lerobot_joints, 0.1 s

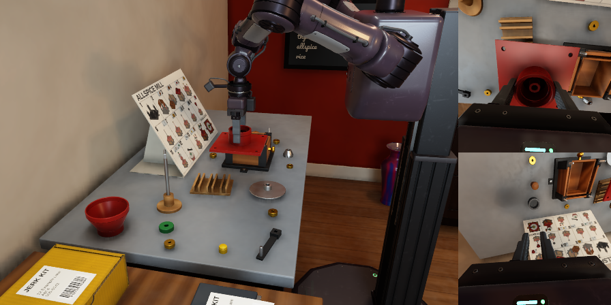R joints 144 67 -123 110 -81 24 134, 479 -300 302, 24 20 -95, -1 98 20, 20. L joints 119 28 -118 110 -69 19 -12, 441 102 159, -1 0 -100, -2 -100 0, 68. Torso joints 705. Base. Camera 252 1127 553, 19 -90 -40, -98 -21 -1
{"right_j1.pos": 144.0, "right_j2.pos": 66.5, "right_j3.pos": -123.0, "right_j4.pos": 109.6, "right_j5.pos": -81.1, "right_j6.pos": 24.0, "right_j7.pos": 133.7, "right_grip.pos": 18, "left_j1.pos": 119.1, "left_j2.pos": 28.1, "left_j3.pos": -117.6, "left_j4.pos": 110.4, "left_j5.pos": -69.0, "left_j6.pos": 19.4, "left_j7.pos": -11.8, "left_grip.pos": 62, "t1.pos": 704.7, "forward.pos": 0.0, "left.pos": 0.0, "turn_left.pos": 0.0}

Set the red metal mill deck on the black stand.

{"right_j1.pos": 144.0, "right_j2.pos": 66.6, "right_j3.pos": -123.0, "right_j4.pos": 109.6, "right_j5.pos": -81.1, "right_j6.pos": 24.0, "right_j7.pos": 133.6, "right_grip.pos": 18, "left_j1.pos": 118.4, "left_j2.pos": 25.4, "left_j3.pos": -116.3, "left_j4.pos": 109.0, "left_j5.pos": -69.1, "left_j6.pos": 19.8, "left_j7.pos": -10.2, "left_grip.pos": 53, "t1.pos": 705.0, "forward.pos": -0.1, "left.pos": 0.0, "turn_left.pos": 0.0}
